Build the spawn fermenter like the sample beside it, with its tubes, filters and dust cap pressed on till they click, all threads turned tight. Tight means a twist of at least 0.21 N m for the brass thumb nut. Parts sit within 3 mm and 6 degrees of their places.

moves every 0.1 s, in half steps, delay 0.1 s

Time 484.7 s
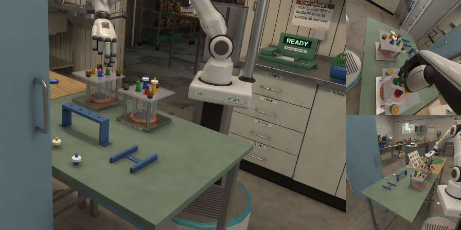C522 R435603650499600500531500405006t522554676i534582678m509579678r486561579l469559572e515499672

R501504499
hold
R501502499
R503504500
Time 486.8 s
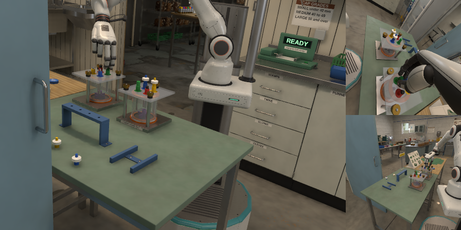C522 R434606650499600500531500405017t521548677i534587678m509586678r486560582l469558574e514500672

Rl500499505
R501486499t500496500i500503500m500504500r500500505l500499503
R501466499r500500503l501500502
R502446490r500500503l501500502
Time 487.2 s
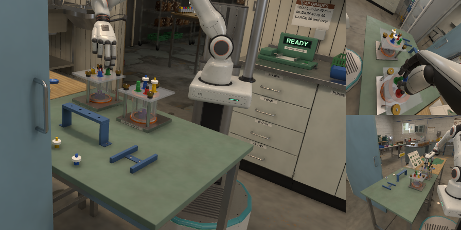C522 R434604650499600500531500405024t521544677i534589678m509589678r486558590l469556580e515499671

R503438473500504500500l501500502
R504454448501510499500r500499502l500500503
R505486420501514499500
R504512401500518500500
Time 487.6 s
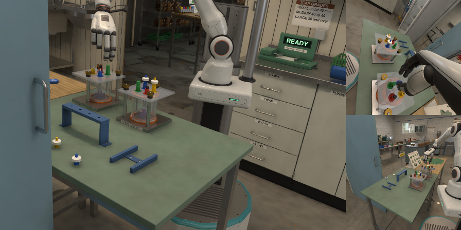C522 R435594642500600500526501403027t521542677i534591678m509591678r486557593l469556584e520496668

R503522397499520501500
R503524400499518501500l501500500
R506526400499518501500
R506526400497520503500
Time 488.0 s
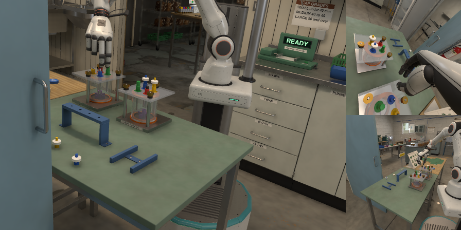C522 R435598623501600501514501401027t521542677i534591678m509591678r486557594l469556584e521496663

R504524398497520503500
R504524398497518503500
R504526398497518503500
R504526398497520503500
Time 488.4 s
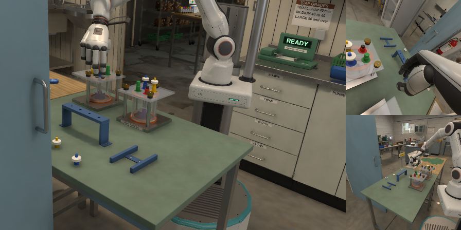C522 R436605598501600501498502400027t521542677i534591678m509591678r486557594l470556584e521496654

R504524401497520503500
R504524401498518504500
R503524400498518504500
R504524398497518503500
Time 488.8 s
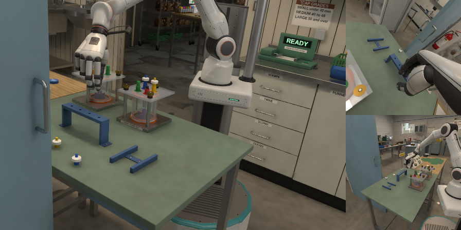C522 R436610576501600502484502401027t521542677i534591678m509591678r486557594l470556584e520499645

R503524400497518503500
R503524400496520504500
R504524398497520503500
R504524398498518504500
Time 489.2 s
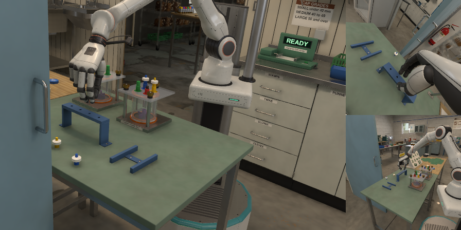C522 R437616554501600501470502405027t521542677i534591678m509591678r486557594l470556584e518504635

R502524398498518504500
R504524398497520503500
R503524400497520503500
R504524398497518503500
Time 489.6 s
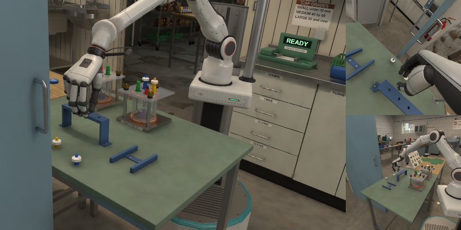C522 R437621535501600502459502409027t521542677i534591678m509591678r486557594l470556584e517510626

R503524400498518504500
R503526400498518504500
R502530401497518503500
R503540421497516503500
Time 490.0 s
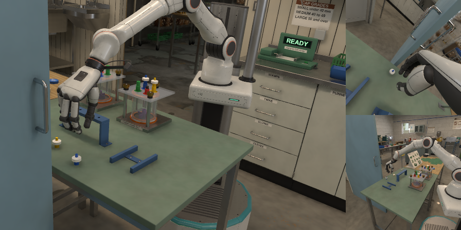C522 R437628510501600502445502416027t521542677i534591678m509591678r486557594l470556584e515527609

R502552455
R501546480497504503500
R497524497
hold
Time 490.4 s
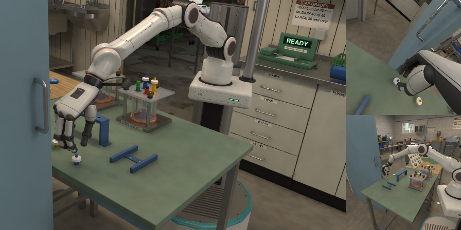C522 R438637500501600501440502420028t521542677i534591678m509591678r486557594l470556584e514535605

hold
R501500501
hold
hold
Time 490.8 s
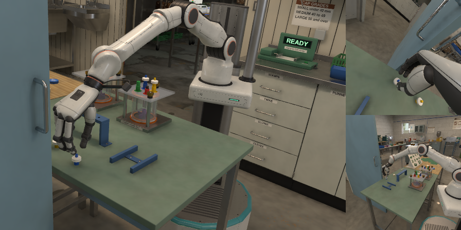C522 R437637500500600501440501420028t521542677i534591678m509591678r486557594l470556584e514535605

hold
hold
hold
R501496504
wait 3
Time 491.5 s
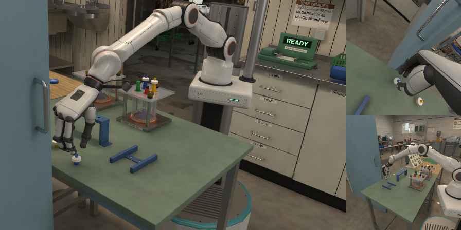C522 R437637501500600501440500420028t521542677i534591678m509591678r486557594l470556584e514534605

Rt500497500i500503500m500502500
Rt500493500i500506500m500506500
Rt500494500
hold
hold
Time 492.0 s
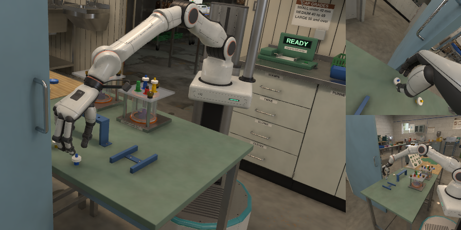C522 R437637501500600501440501420039t521536677i534596678m509597678r486557594l470556584e514534605

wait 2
R501502501
R500506503
R500510503
R500508503
